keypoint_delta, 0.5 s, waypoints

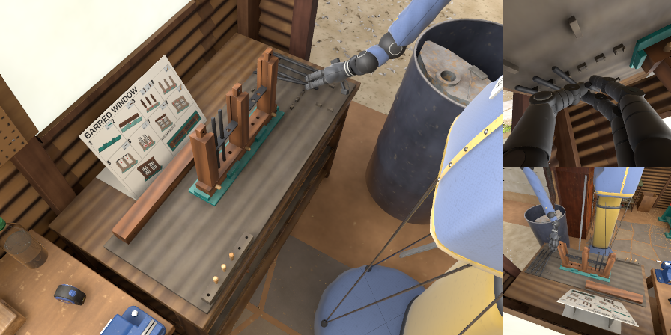R 232 1146 1164, -61 71 35, -74 -36 -57, 0, tips 0 -10 175, 15 13 179, -15 0 174. Base. Camera 1239, 0 83 56, 100 0 0

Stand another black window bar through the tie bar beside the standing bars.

R438379570550550417544548429t500521489i500477489m500493496
